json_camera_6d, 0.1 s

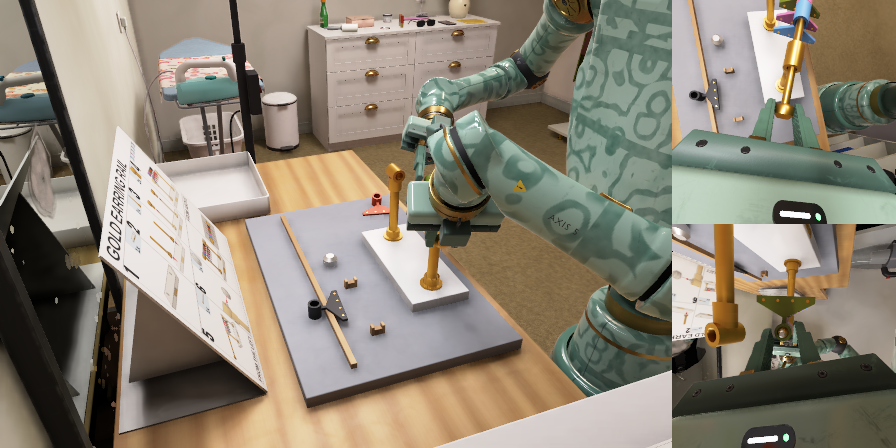R 164 -79 860, -17 79 -60, 97 25 6, 31. L 148 19 693, 6 42 91, 100 2 -8, 24. Base. Camera 1387, -2 -86 -51
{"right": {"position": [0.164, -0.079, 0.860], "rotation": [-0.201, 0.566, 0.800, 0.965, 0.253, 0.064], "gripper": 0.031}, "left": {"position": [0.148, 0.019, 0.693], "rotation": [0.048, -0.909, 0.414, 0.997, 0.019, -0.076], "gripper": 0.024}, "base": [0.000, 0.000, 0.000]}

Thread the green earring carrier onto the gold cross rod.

{"right": {"position": [0.167, -0.094, 0.871], "rotation": [-0.202, 0.565, 0.800, 0.965, 0.253, 0.064], "gripper": 0.031}, "left": {"position": [0.148, 0.019, 0.693], "rotation": [0.048, -0.910, 0.411, 0.997, 0.019, -0.076], "gripper": 0.015}, "base": [0.000, 0.000, 0.000]}
